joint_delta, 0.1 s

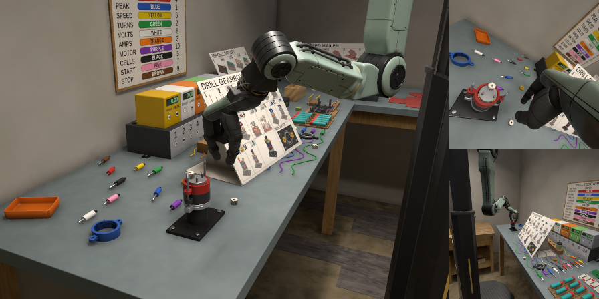R joints -44 -6 112 -38 -100 70, 427 164 136, -3 -4 -100, 80 -60 0, 9, tips 20 36 148, 21 76 150, 8 52 89, -14 48 79. Torso joints 819. Base. Camera 304 975 443, 14 -93 -34, -99 -15 1

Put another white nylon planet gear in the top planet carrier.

R504463470507536599501t500500500i500500500m500500500r500500500 B500500500
